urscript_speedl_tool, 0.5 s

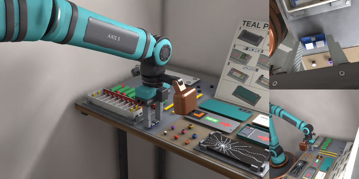R 46 510 892, 0 100 0, 66 0 75, 46. Camera 1337, -1 41 91, 100 2 0

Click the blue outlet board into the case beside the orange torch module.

speedl(in_tool([0.007, 0.000, -0.036, 0.00, 0.00, 0.00]), a=5)
rq_move(202)
